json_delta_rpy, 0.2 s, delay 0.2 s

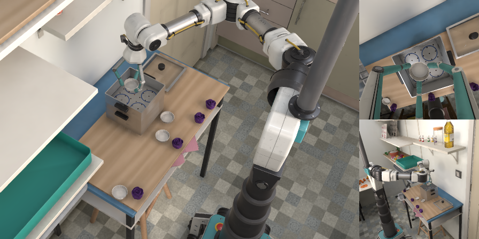R 595 -191 195, 7 4 -100, -88 -47 -8, 53, tips 0 -33 199, 28 16 200, -28 17 200. Base. Camera 53 949 1640, 17 -58 -79, -92 -38 8

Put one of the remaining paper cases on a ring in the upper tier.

{"arm": {"position": {"x": 2.1, "y": 1.2, "z": -0.9}, "rotation": {"roll": 0.0, "pitch": 0.0, "yaw": 0.8}, "grip": 0.29}}
